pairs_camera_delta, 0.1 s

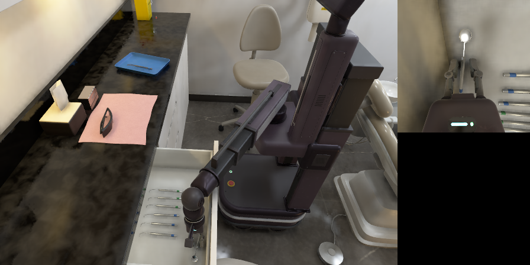R -7 390 903, 7 91 41, -99 1 15, 21. Camera 914, 0 -73 -68

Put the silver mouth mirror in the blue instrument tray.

position x=+0 y=+0 z=+0 rotation rx=-0.2 ry=+0.3 rz=-0.3 grip=-21
